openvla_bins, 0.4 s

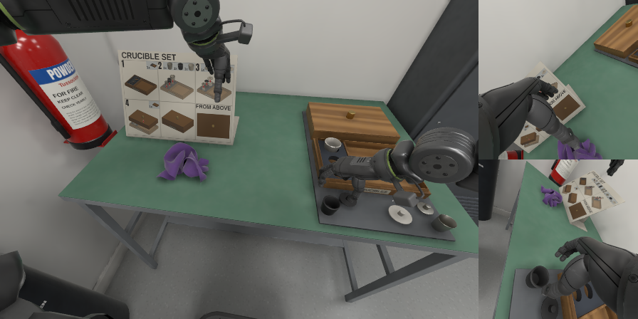R 237 74 465, 0 69 72, -73 -49 47, 57, tips 13 5 105, 20 74 106, 5 74 105, -8 33 55, -18 33 50. L -40 -169 449, 0 70 72, -15 71 -69, 81, tips 13 10 103, 18 -89 104, 3 -90 105, -11 -90 102, -24 -88 86. Base. Camera 475, 0 -70 -72

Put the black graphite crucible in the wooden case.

127 138 136 128 128 128 181 128 128 128 128 128 128 128 128 128 128 128 128 128 128 128 128 128 128 128 128 128 255 128 128 128 128 128 128 128 128 128 128 128 128 128 128 128 128 128 128
